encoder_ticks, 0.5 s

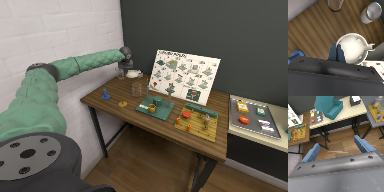R joints -19 62 66 137 -90 90 16, 464 -549 417, 74 20 -65, 21 -98 -6, 110. L joints 71 76 -72 81 -116 76 61, 785 828 138, 24 33 -91, 81 -58 0, 4. Torso joints 725. Base. Head 41 35. Camera 125 59 615, 62 53 -58, 65 -76 0
1833,2755,2794,3608,1029,3072,2228,110,2855,2915,1230,2973,734,2917,2748,4,725,0,0,2048,2512,2447

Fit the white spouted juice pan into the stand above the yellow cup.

1833,2755,2794,3608,1029,3072,2228,110,2873,2938,1258,3007,808,2889,2504,0,725,0,0,2048,2511,2447
